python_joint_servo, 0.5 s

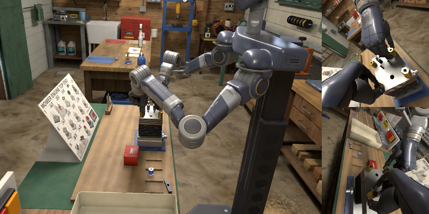R joints 43 62 -75 118 64 -78 8, 402 -44 191, 0 0 -100, 54 84 0, 14, tips 15 26 124, 15 68 125, 7 43 74, -10 40 66, -22 39 60. L joints 30 65 -64 87 84 -82 -37, 489 40 193, 1 0 -100, -10 100 0, 1, tips 25 -36 124, 15 -61 126, 7 -44 67, -9 -40 59, -21 -40 53. Torso joints 643. Base. Camera 456 1158 722, -4 -91 -41, -100 2 6
right.servo_j([0.750, 1.077, -1.307, 2.053, 1.125, -1.364, 0.142])
right.gripper.move(0.014)
right.move_thumb(0.015, 0.026, 0.124)
right.move_index(0.015, 0.068, 0.125)
right.move_middle(0.007, 0.043, 0.074)
right.move_ring(-0.010, 0.040, 0.066)
right.move_little(-0.022, 0.039, 0.060)
left.servo_j([0.527, 1.139, -1.111, 1.513, 1.464, -1.433, -0.642])
left.gripper.move(0.001)
left.move_thumb(0.025, -0.036, 0.124)
left.move_index(0.015, -0.061, 0.126)
left.move_middle(0.007, -0.044, 0.067)
left.move_ring(-0.009, -0.040, 0.059)
left.move_little(-0.021, -0.040, 0.053)
torso.move(0.643)
base.move(0.000, 0.000, 0.000)

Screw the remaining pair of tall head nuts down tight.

right.servo_j([0.747, 1.077, -1.306, 2.044, 1.127, -1.361, 0.136])
right.move_thumb(0.014, 0.026, 0.125)
right.move_index(0.015, 0.067, 0.125)
right.move_middle(0.006, 0.044, 0.074)
right.move_little(-0.021, 0.039, 0.059)
left.servo_j([0.520, 1.139, -1.111, 1.502, 1.476, -1.443, -0.660])
left.gripper.move(0.000)
left.move_thumb(0.015, -0.068, 0.108)
left.move_index(0.023, -0.024, 0.106)
left.move_middle(0.007, -0.044, 0.063)
left.move_ring(-0.010, -0.041, 0.056)
left.move_little(-0.021, -0.041, 0.052)
